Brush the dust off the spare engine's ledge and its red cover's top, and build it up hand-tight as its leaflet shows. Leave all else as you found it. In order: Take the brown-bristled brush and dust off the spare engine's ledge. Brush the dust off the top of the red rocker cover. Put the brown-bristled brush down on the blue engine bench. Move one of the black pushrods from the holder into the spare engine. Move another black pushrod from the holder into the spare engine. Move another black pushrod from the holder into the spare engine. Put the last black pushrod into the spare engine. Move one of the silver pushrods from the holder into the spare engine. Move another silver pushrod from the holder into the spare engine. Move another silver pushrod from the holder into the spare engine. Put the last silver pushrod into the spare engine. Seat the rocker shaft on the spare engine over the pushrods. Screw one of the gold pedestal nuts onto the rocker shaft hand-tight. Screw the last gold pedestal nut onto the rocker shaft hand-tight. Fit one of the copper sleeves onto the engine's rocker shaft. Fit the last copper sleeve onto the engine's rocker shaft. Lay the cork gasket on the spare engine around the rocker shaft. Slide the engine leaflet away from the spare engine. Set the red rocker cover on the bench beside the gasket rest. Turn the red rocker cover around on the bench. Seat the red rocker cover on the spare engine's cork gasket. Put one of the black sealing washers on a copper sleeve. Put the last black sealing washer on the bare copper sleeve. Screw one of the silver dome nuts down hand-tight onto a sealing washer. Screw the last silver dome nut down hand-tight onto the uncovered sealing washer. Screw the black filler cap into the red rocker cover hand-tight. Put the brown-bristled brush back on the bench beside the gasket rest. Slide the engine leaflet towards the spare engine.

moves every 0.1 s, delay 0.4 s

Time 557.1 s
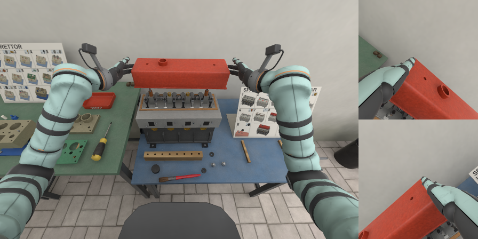C551 R535561350409516537540539583025t547587562i522620581m504629585e593601272 L469562352593516532536461415026t546413563i522379581m504371585e400594273 E500546

E501460
Lm503531522
hold
Ri502488512 Li503514512
hold
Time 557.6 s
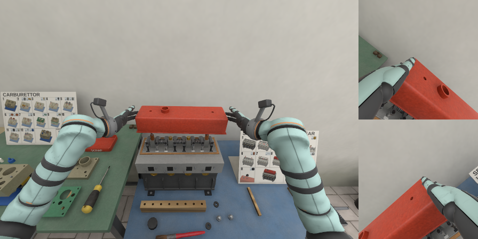C534 R536569346409515538541539582025t547587562i522620581m504629585e593608267 L470569348593516532536461415026t546413563i522379581m504370585e400601270 E501529

Li502514512m503531522
Ri502487512 Li502515512
R485499496i502486513m503468522 L513498494
R482506497501490503500 L510505491502507497500m503532522
R480512497501489503500i501487512 L508512490502506497500
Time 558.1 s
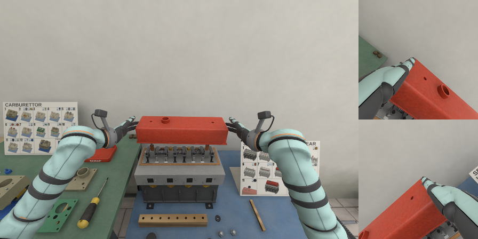C531 R536570345409515538541539582026t547587562i523621581m504630585e593609267 L470570348593516532536461415025t546413563i523379581m504371585e400602270 E501527

R481516496 L509517491501506497500i502514512
R483519496502490503500 L512519493
R485521497 L514521495
R486522497501491504500i502487511 L515521496
R486522497 L515521496
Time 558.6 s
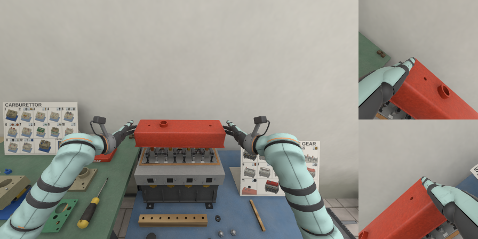C531 R534575345408516536539540583025t547587562i523621582m504629585e592611265 L468575346592516535538462416025t546413563i523380581m504371585e400605266 E501527

R485520496i502488510 L515520496
R485518496 L515518496
R486513497 L515512496i502513512
R486504497i501487511 L515504496
Ri502488511 Li502514513m503531521
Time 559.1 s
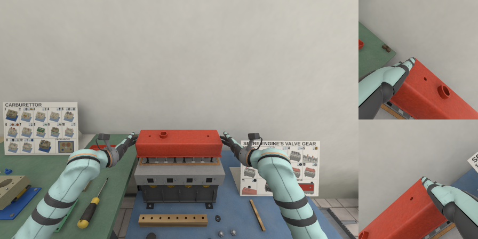C531 R534588346407515535538539584025t547587562i523620582m504629585e589618257 L467589346592516535539461416025t546413563i523380581m504371585e402612258 E501527

Li502515513
hold
R485497497 L515496497i502514513
R486500498i501487512 L516500497502508496500
R486502498501491503500 L516503497m503530521
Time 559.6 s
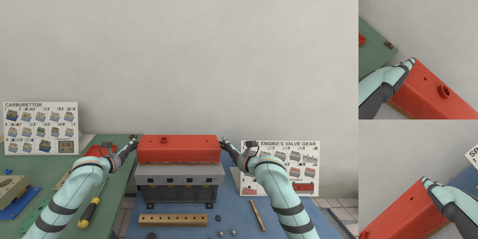C531 R534594346407515535538540584025t547587562i523620581m504629585e587621253 L467595345592516535539461416025t546413563i523380582m504371586e404616254 E501527

R486503497m502469521 L516504497i501513512
R486504498i499488511 L516504497i499514512
Lm500529521
Rm499470521 Li496514512
Ri497489511 Li495513511m498529521
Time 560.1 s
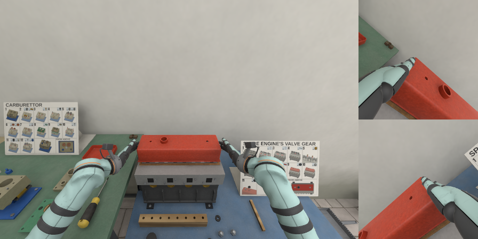C531 R534596346407516534538539584025t547587562i525620582m507629586e587621253 L467596346592515536539462416025t546413563i525380582m507372586e405617254 E501527

Rm498471521 Li494513512m497529521
Ri496489511m496471521 Lm496529521
Ri496489510m495471521 L516500499i493513512
R486500500i495490510m496471521 L516500500i494513512m495529521
Rm496471521 L515500500m495529521
R485501500i494489510m495471521 L515500499i494513511m495529521
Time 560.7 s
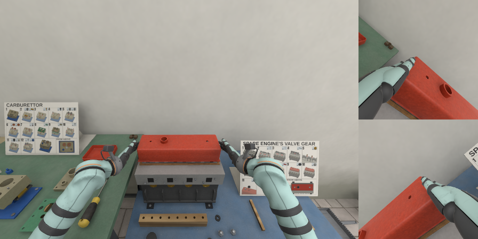C531 R534596347408516535538538584025t547587562i527620582m509628586e587622253 L467597346592515536539464415025t546413563i527380582m509371586e405618253 E501527

R485501499i494490510e496499505 Li493513511m494529521
Rm495471521 L514501498
R485501498i493489510m494471521 L515501497i492513511m494529520
R486501498i493490510 Li492513511m493529520
R487501498i492490509m494470521 L516501497
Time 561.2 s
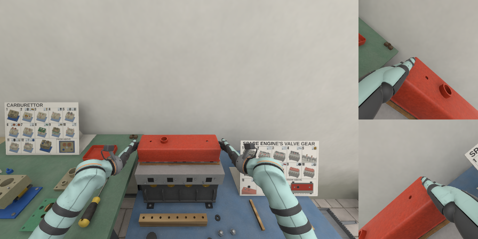C531 R534596347408516535538537585025t547587562i526620582m507629586e587622254 L467597347592515536539464415025t546413563i526380582m507371586e405618254 E501527

Ri492489510m493470521 Li492513512m493529520
R488501499 L517501498i492513512m493528520
R488501500m493470521
R487502500 L516502499i493513512m493529520
R486502500 L515502500
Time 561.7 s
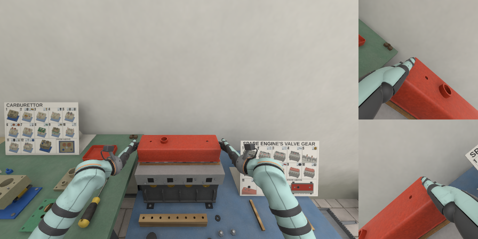C531 R534596346408516534538536585026t547587562i524621581m506629585e586622253 L467597346592516536539465415025t546413563i524380582m506371586e405618253 E501527

Li493513511
R485502500 L514502499i493512511
R484502499 L514502498m494528520
R485502498 L514502497i494512510
R485502497i496489510m494470521 L515502497i495512510
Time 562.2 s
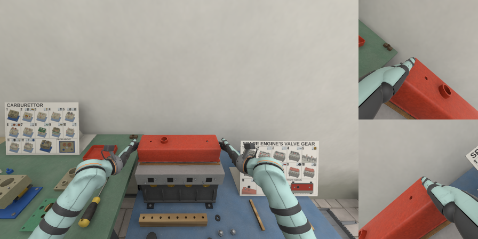C531 R534596347407516534538536585025t547587562i522620581m504629586e586622254 L467597347592516536539466415025t546413563i522380582m504372586e405618254 E501527

R486502497 L515502497
R487502497 L516502496m494528520
R487502497497492505500 L517502497
R488502498 Li495512511
R488502499 L516502498
